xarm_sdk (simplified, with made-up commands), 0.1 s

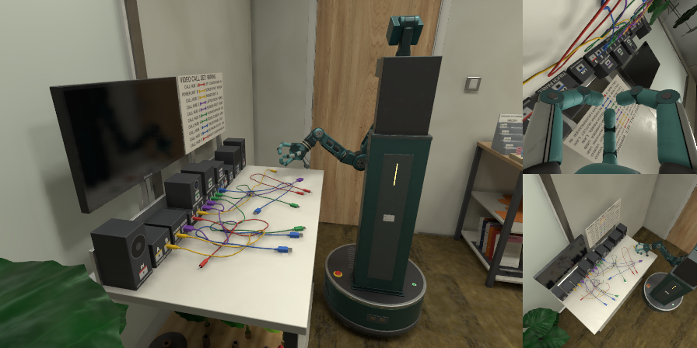R -100 516 112, -76 65 -7, -27 -21 94, 21, tips 0 -19 137, 16 9 136, -16 9 137. Base. Camera -1456 287 535, 91 22 -35, 23 -97 -1
arm.set_servo_cartesian([-100.1, 515.7, 111.6, 94.2, 19.5, -129.4])
arm.set_gripper_position(121)
arm.move_thumb(0.0, -18.9, 136.5)
arm.move_index(16.4, 9.5, 136.5)
arm.move_middle(-16.2, 9.3, 136.8)
base.move(0.0, 0.0, 0.0)

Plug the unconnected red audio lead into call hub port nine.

arm.set_servo_cartesian([-110.5, 505.8, 112.1, 92.5, 6.9, -133.1])
arm.set_gripper_position(122)
arm.move_thumb(0.0, -19.5, 137.1)
arm.move_index(16.3, 9.3, 136.4)
arm.move_middle(-16.8, 9.9, 137.1)
